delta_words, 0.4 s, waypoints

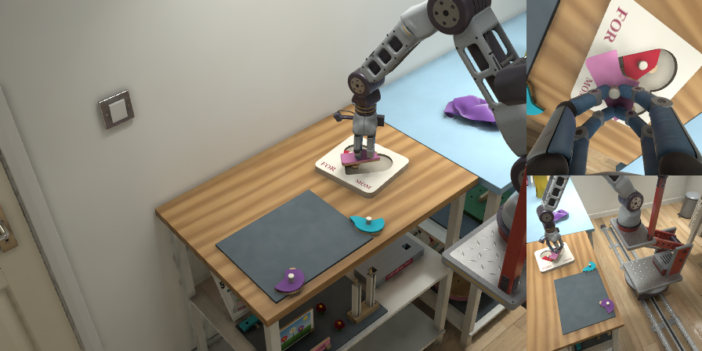R 208 1201 1522, 1 100 0, 22 0 98, 9, tips 18 -12 146, 18 13 146, -18 5 145, -18 -5 145. Base. Camera 2113, -5 64 77, 100 8 0

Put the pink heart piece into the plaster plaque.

R right 11 down 28 away 8 cw 3 close 9t500512494i500482492m500483491r500516491
